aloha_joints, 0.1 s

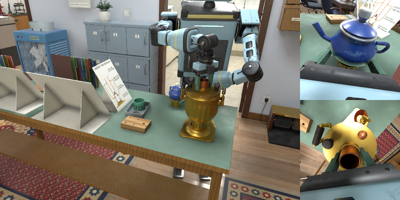R joints 100 10 -86 63 88 -92 21, 557 -49 1050, 0 2 -100, -53 85 2, 60. L joints 67 4 -123 104 -30 -57 -80, 280 -170 846, 51 -78 -37, -84 -55 0, 102. Torso joints 503. Base. Camera 1571 -185 1458, -89 -11 -44, -12 99 0
[1.176, 0.072, -2.140, 1.808, -0.522, -0.988, -1.401, 0.92, 1.751, 0.173, -1.505, 1.102, 1.544, -1.612, 0.366, 0.54, 0.503, 0.000, 0.000, 0.000]

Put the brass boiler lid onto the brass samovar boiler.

[1.176, 0.072, -2.140, 1.808, -0.522, -0.988, -1.401, 0.56, 1.751, 0.177, -1.505, 1.107, 1.544, -1.612, 0.368, 0.69, 0.503, 0.000, 0.000, 0.000]
